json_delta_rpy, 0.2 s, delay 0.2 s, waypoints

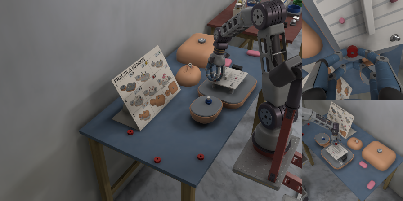R 718 -225 120, 7 18 -98, -94 33 0, 22, tips 18 -19 147, 18 19 146, -18 5 142, -18 -5 142. Base. Camera 129 1196 1108, 47 -65 -60, -83 -55 -5

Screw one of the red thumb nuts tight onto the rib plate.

{"arm": {"position": {"x": 2.6, "y": -0.8, "z": 0.0}, "rotation": {"roll": 0.0, "pitch": 0.0, "yaw": -14.0}, "grip": 0.07, "thumb": {"thumb_x": 0.1, "thumb_y": 22.7, "thumb_z": -10.2}, "index": {"index_x": 0.0, "index_y": -32.5, "index_z": -16.1}, "middle": {"middle_x": 0.0, "middle_y": -18.1, "middle_z": -9.3}, "ring": {"ring_x": 0.0, "ring_y": 18.3, "ring_z": -10.2}}, "base": {"forward": 0.0, "left": -0.5, "turn_left": 0.0}}
